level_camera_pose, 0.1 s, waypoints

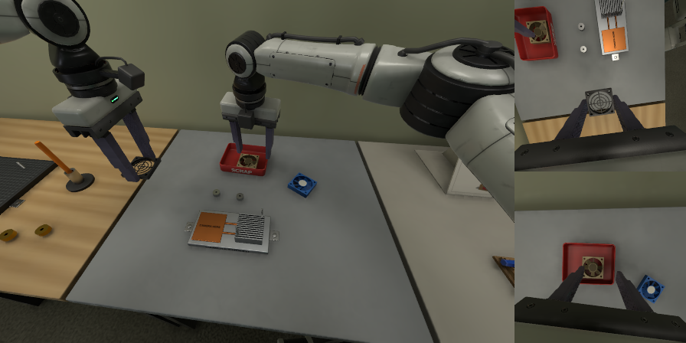R -10 359 432, 3 99 15, 96 1 -28, 75. L -258 297 309, 0 100 0, -12 0 -99, 59. Base. Head -4 46. Camera 429, 0 72 70, 100 0 0
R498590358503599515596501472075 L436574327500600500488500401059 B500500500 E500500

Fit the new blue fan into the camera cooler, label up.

R516590348501600507587502451079 L435574327500600500489500401049 E501500
